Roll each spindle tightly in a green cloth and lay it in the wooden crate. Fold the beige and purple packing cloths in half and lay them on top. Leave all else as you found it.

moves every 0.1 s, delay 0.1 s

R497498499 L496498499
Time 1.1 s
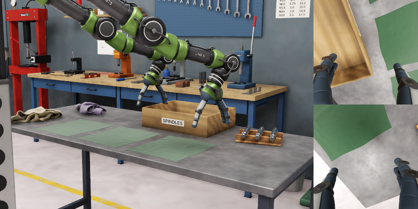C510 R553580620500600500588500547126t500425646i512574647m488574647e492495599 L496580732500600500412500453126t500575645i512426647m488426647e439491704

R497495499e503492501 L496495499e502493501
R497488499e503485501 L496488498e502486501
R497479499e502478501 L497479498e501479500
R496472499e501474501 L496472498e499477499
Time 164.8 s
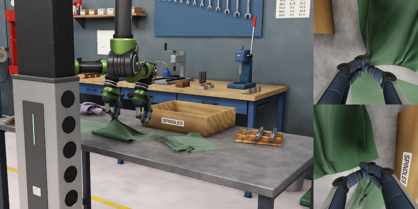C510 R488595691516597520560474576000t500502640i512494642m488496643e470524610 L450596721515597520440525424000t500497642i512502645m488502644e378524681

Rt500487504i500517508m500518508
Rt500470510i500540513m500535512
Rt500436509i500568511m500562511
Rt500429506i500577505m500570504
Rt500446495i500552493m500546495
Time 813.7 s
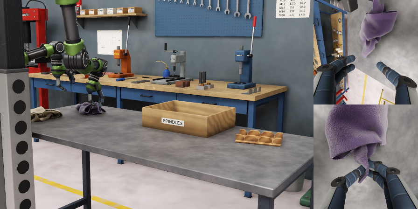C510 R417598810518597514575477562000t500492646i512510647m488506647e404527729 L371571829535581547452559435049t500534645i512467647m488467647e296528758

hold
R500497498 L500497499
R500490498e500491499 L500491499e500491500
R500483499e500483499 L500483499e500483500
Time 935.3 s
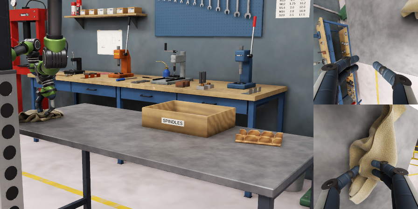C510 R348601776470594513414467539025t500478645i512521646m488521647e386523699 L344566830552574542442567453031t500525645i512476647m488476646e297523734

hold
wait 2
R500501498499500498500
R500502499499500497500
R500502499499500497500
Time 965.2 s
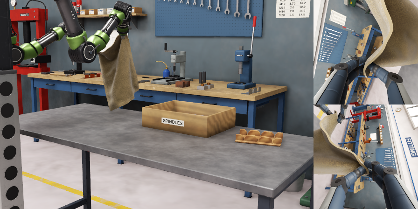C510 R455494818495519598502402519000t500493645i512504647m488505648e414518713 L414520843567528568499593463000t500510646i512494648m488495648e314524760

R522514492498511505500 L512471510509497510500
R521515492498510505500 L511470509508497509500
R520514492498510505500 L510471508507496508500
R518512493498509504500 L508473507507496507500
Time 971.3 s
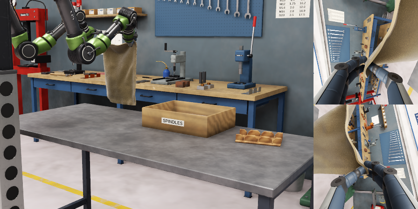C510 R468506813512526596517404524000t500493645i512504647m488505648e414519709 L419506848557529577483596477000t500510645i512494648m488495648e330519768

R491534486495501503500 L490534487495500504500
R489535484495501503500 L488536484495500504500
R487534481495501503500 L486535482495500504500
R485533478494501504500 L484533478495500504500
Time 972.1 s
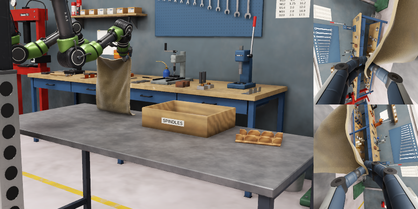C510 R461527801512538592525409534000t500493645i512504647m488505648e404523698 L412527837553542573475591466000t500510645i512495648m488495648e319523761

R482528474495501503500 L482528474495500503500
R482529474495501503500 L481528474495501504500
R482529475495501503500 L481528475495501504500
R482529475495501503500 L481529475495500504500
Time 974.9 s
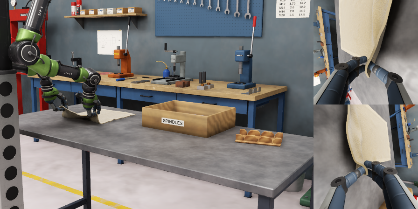C510 R423596747512564576541427555000t500493645i512504647m488504648e364516659 L374596783543569559459573445000t500510645i512495648m488495647e275520746

R482521475497502500500 L482521476
R485516480497501500500 L486516480498501501500
R488512485498501500500 L489512484498501501500
R493507491 L493507491
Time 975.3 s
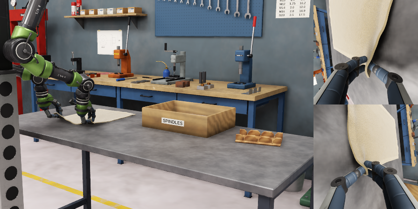C510 R417604738514568572542430557000t500493645i512504647m488504648e360514656 L367605774542571557458571443000t500510645i512495647m488495647e272519750

hold
hold
L500500499
hold
hold
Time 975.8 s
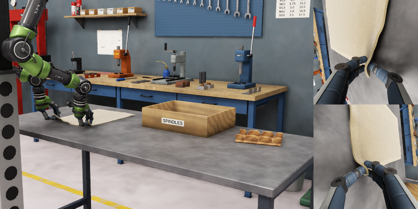C510 R415606735514568572542430558000t500493645i512504647m488504648e359513655 L365607772541572556457569442000t500510645i512495647m488495647e271519750

hold
hold
R501501500 L501500500
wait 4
R500499500t500521488i500484491m500482490 L500499500t500480490i500517492m500516492
Rt500507495i500496496m500496495 Lt500492495i500504496m500504496
R500498500t500491499i500511499m500511498 L500498500t500507499i500489499m500489499
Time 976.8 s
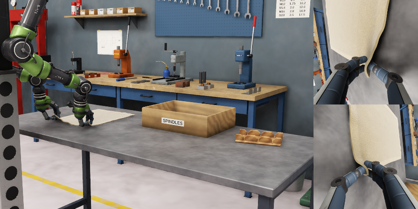C510 R415607735514568572542430558000t500493645i512505647m488505648e359514656 L366607772541572556457569442000t500510645i512495648m488495647e271519750

Rt500484501i500516500m500516500 Lt500512500i500484499m500484499
R500498500t500482501i500517500m500517500 L500498500t500514501i500483500m500483500
Rt500489501i500511500m500511500 Lt500509501i500490500m500490500
R500498500t500497500i500504500m500504500 L500498500t500503500i500497500m500496500
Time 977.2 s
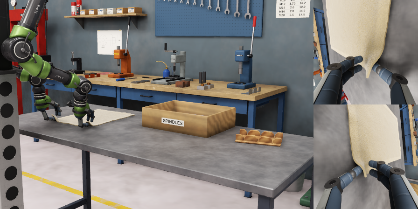C510 R415606735514568572542430558020t500481645i512518646m488518647e359513655 L366606772541572556457569442020t500520645i512482646m488482646e271519750

hold
R500498500m500499500 L500498499t500499500
Ri500499500m500499500
hold
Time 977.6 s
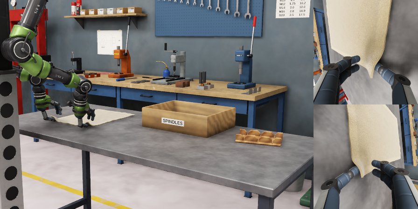C510 R415606735514568572542430558027t500478645i512522646m488522647e359513655 L366606772541572556457569442027t500523645i512479646m488478646e271519750

L500499500
hold
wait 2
R497500495 L497500496
R493499491 L493499491
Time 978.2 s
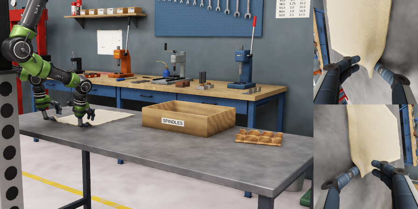C510 R415605735514568572542430558026t500478645i512521646m488521646e359513655 L366605772541572556457569442026t500522645i512479646m488478646e271519750

R489497484499501500500 L489497485
R486494482498502499500 L486494482
R488488485494505498500 L488489484498500502500
R491483491490508496500 L492484490495500504500
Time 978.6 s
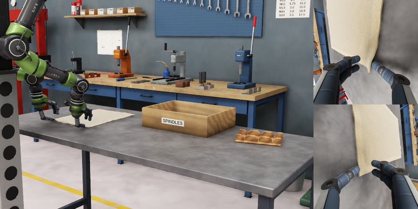C510 R412604731516569570543431558026t500478645i512521646m488521646e355511653 L362604767541572556457569442026t500522645i512479646m488478646e269518753

R496478497486510494500 L498479496493500505500
R499477501486511493500 L501477500493500505500
R501483501490509495500 L502483501
R501490501
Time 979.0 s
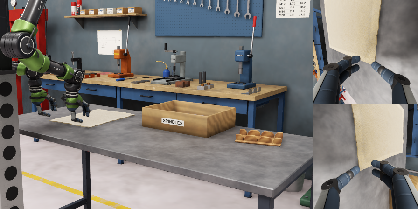C510 R410599729525576559545436563026t500478645i512521646m488521646e366508639 L361599765538577551454564438026t500522645i512479646m488478646e266517753

L500497501
hold
hold
hold
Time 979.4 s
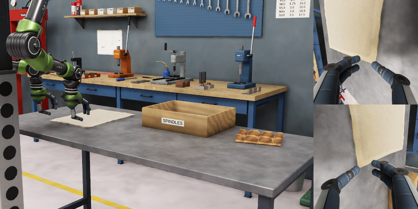C510 R411596729530578555547438563026t500478645i512521646m488521646e372509636 L361596766537579550453562437026t500522645i512479646m488478646e266517752

R502494505495503499500t500491500i500509500m500509500 L503494504497500502500t500509500i500491500m500491500
R504489511490505498500t500488500i500512500m500512500 L507488509495500504500t500512500i500488500m500489500
R509487523488505500500 L513487519492499506500m500490500
R512490531488503503500 L517490527491500507500
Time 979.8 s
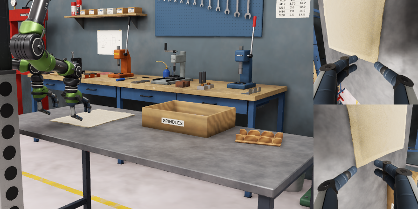C510 R411594731532581549548441565043t500469645i512529646m488529647e376510637 L362594767535581547452559435042t500531645i512471646m488471646e267517750

R515494538489501506500 L521494534490500507500
R515496540490500507500 L521496536490500507500
R516496541490500507500 L521496537490500507500
R516496541490500507500 L521496536491500508500
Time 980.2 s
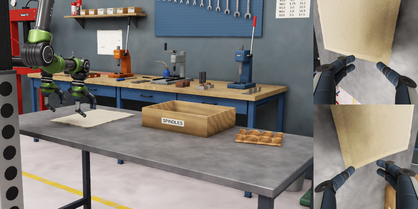C510 R415593741529587539551451571050t500466645i512533646m488533647e381518652 L367593776530587539448549430049t500534645i512467646m488467646e278521744

R517497540490500507500 L522497536491500508500
R517499540491500507500 L523499535491499507500
R519502538491500507500 L524502534491499507500
R521504537491499506500 L525505533492498506500
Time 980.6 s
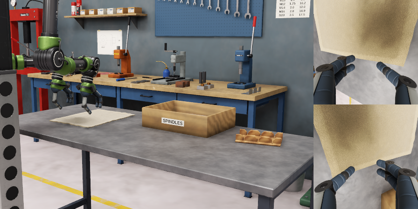C510 R421592755521594528555465576050t500466645i512533646m488533647e387523671 L375592789521594528445535424049t500534645i512467646m488467646e295524747

R522506535492499506500 L526506533492499506500
R522507534492498505500 L526507532493498505500
R521508532493499505500 L525506530493499505500
R519508530494498504500 L522506527494498505500
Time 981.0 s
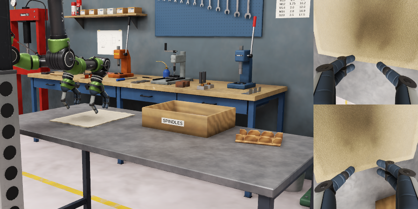C510 R428594767514597519556476579050t500466645i512533646m488533647e394525690 L384594800514597519444524421049t500534645i512467646m488467646e311524756

R515506524495499504500 L518505522494499504500
R512504518496499503500 L513504516496499503500
R507502510 L508502509
hold
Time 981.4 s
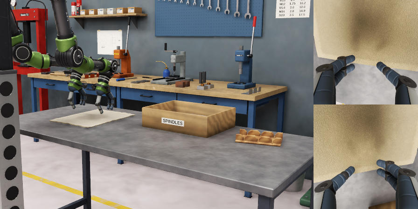C510 R433597775510599514556483581050t500466645i512533646m488533647e401522704 L390596807510599513444516419049t500534645i512467646m488467646e324521765

L500499501500500500500
L499499499
hold
hold
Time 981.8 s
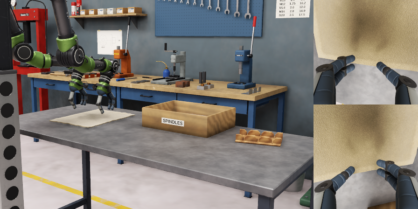C510 R434597775509599513556484581050t500466645i512533646m488533647e402522706 L390596807509599513444516419049t500534645i512467646m488467646e325521766

hold
R500501500499500500500 L500502499499500500500
R500503500498500501500 L499504499
R500506500 L499507499498500501500
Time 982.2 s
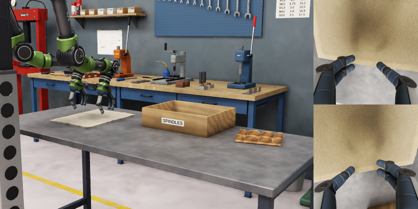C510 R434597776509599513556484581050t500466645i512533646m488533647e402522706 L391597807509599512444515419049t500534645i512467646m488467646e326521766

R500509500497500502500 L500510499498500502500
R500513500497500502500 L501513499497500503500
R501515500496500503500 L501515498497500503500
R501516500496500503500 L501517498496500503500
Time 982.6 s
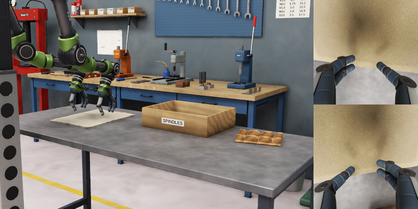C510 R434600776508599510556487582050t500466645i512533646m488533647e403521709 L391600807507599510444513418049t500534645i512467646m488467646e328520768

R501516500496500503500 L501516499496500503500
R501515500496500503500 L500515499495499503500
R500514500496500503500 L500513500496499503500
R500511500497500503500 L499511499496500502500
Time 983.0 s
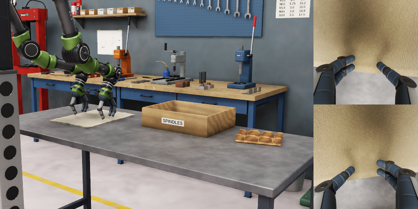C510 R435606776504600505557494582050t500466645i512533646m488533647e406519714 L391606807503600505444506418049t500534645i512467646m488467646e333517771

R499508500497500502500 L499508499
R499504499 L499505499498500501500
hold
hold
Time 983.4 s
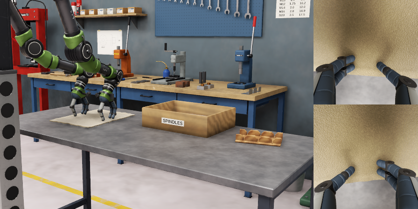C510 R435608776501600501557498582050t500466645i512533646m488533646e409517719 L391608807502600502444502417049t500534645i512467646m488467646e336515774

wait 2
Rt500504500i500495500m500495500 Lt500496500i500505500m500504500
hold
Lt500495500m500504500
Rt500504500i500495500m500495500 Lt500496500i500505500m500504500
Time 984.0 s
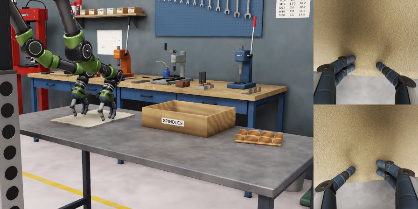C510 R435609776501600501557498582045t500468645i512531646m488531647e409517719 L391609807501600501444502417045t500532645i512470646m488469646e337515775

Rt500504500m500495500 Lt500496500m500504500
Rt500504500i500495500m500495500 Lt500496500i500505500m500504500
Rt500504500i500496500m500495500 Lt500496500i500504500m500504500
Rt500504500i500496500m500495500 Lt500496500i500504500m500504500
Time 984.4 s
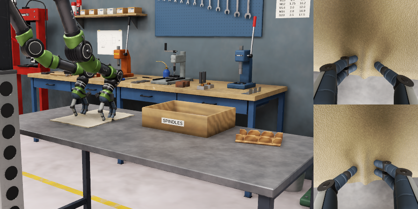C510 R435609776501600501557498582037t500472645i512526646m488526646e409517719 L391609807501600501444502417037t500528645i512474646m488473646e337515775

Rt500504500i500496500m500495500 Lt500496500i500504500m500504500
Rt500504500i500496500m500495500 Lt500496500i500504500m500504500
Ri500496500m500495500 Lt500496500i500504500m500504500
Rt500504500i500496500m500495500 Lt500496500i500504500m500504500
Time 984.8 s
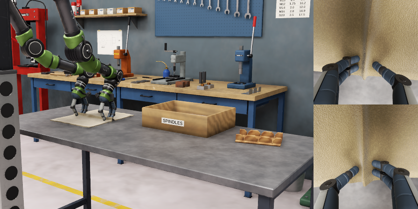C510 R435609776501600501557498582028t500476645i512522646m488521646e409517719 L391609807501600501444502417028t500523645i512478646m488477646e337515775

Ri500496500m500496500 Lt500496500i500504500
Rt500503500i500496500m500496500 Lt500496501i500504501m500504501
Rt500503500i500496500m500496500 Lt500496501i500504501
Rt500503501i500496501m500496501 Lt500496500i500505500m500504500
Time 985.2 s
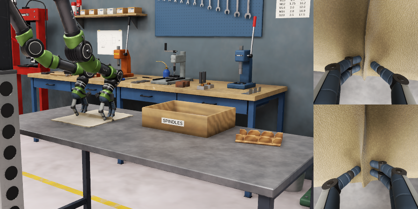C510 R435609776501600501557498582019t500480645i512517646m488516646e409517719 L391609807501600501444502417019t500519645i512483646m488481646e337515775

Rt500503501i500496501m500496501 Lt500495500i500506500m500505500
Rt500504500i500496500m500495500 Lt500495500i500506500m500505500
Rt500505500i500494500m500494500 Lt500495500i500506500m500505500
Rt500505500i500494500m500494500 Lt500495500i500506499m500505500
